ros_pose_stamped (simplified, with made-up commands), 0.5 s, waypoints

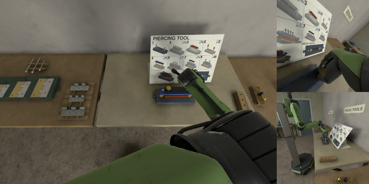R 385 -459 121, 0 -4 -100, 19 -98 4, 19, tips 15 29 124, 24 64 125, 5 62 125, -10 40 61. Base. Camera 113 -25 762, 48 -19 -86, -37 -93 0
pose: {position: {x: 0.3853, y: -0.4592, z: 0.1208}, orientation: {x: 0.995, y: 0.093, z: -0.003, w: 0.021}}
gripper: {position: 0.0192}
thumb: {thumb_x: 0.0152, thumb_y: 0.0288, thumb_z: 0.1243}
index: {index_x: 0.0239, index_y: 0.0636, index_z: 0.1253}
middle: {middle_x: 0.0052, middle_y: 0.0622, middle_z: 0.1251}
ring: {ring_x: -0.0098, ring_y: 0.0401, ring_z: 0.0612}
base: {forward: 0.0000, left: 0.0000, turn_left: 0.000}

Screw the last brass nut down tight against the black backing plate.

pose: {position: {x: 0.3849, y: -0.4605, z: 0.1206}, orientation: {x: 0.997, y: -0.077, z: -0.001, w: -0.004}}
gripper: {position: 0.0045}
thumb: {thumb_x: 0.0174, thumb_y: 0.0554, thumb_z: 0.1147}
index: {index_x: 0.0219, index_y: 0.0513, index_z: 0.1214}
middle: {middle_x: 0.0052, middle_y: 0.0502, middle_z: 0.1198}
ring: {ring_x: -0.0098, ring_y: 0.0406, ring_z: 0.0580}
